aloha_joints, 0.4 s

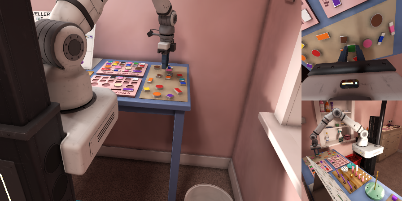R joints 20 48 89 0 43 80, 624 -207 839, 0 0 -100, 98 -18 0, 25. Torso joints 499. Base. Camera -483 -346 1229, 87 16 -47, 20 -98 2
[0.352, 0.838, 1.560, 0.000, 0.747, 1.403, 0.23, 0.499, 0.000, 0.000, 0.000]

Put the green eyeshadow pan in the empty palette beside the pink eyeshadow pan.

[0.240, 0.704, 1.848, 0.003, 0.601, 1.409, 0.17, 0.500, 0.000, 0.000, 0.000]
